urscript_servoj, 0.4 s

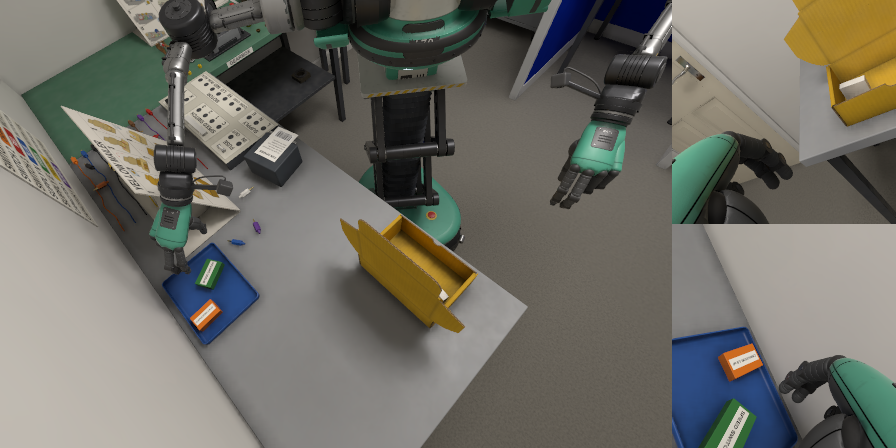R joints 101 89 -105 95 61 -51 33, 490 -556 927, -5 -16 -99, 96 -30 0, 84, tips 15 -3 124, 24 96 125, 6 96 125, -10 41 66, -22 39 60. L joints 36 90 -38 132 68 -41 23, 439 242 967, 13 -6 -99, -88 46 -15, 60, tips 15 -9 124, 24 -84 125, 6 -84 125, -10 -40 66, -22 -39 60. Torso joints 267. Base. Camera 810 -163 1559, -49 -9 -87, 3 99 -12
servoj([1.7543, 1.5591, -1.8373, 1.6657, 1.0628, -0.8815, 0.5689]) # right
rq_move(31) # right
set_thumb([0.015, -0.003, 0.124]) # right
set_index([0.024, 0.096, 0.125]) # right
set_middle([0.006, 0.096, 0.125]) # right
set_ring([-0.010, 0.041, 0.066]) # right
set_little([-0.022, 0.039, 0.060]) # right
servoj([0.6271, 1.5725, -0.6717, 2.3069, 1.1812, -0.7073, 0.4051]) # left
rq_move(96) # left
set_thumb([0.015, -0.009, 0.124]) # left
set_index([0.024, -0.084, 0.125]) # left
set_middle([0.006, -0.084, 0.125]) # left
set_ring([-0.010, -0.040, 0.066]) # left
set_little([-0.022, -0.039, 0.060]) # left
set_torso([0.267])
set_base([0.000, 0.000, 0.0000])

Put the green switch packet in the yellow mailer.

servoj([1.7754, 1.5717, -1.8200, 1.6788, 1.0730, -0.9071, 0.5522]) # right
rq_move(32) # right
set_index([0.024, 0.097, 0.125]) # right
set_middle([0.006, 0.097, 0.125]) # right
set_little([-0.021, 0.039, 0.060]) # right
servoj([0.6448, 1.5904, -0.6546, 2.3192, 1.2118, -0.7166, 0.4014]) # left
set_thumb([0.015, -0.010, 0.124]) # left
set_little([-0.021, -0.039, 0.059]) # left
set_torso([0.258])
set_base([0.000, 0.000, 0.0002])
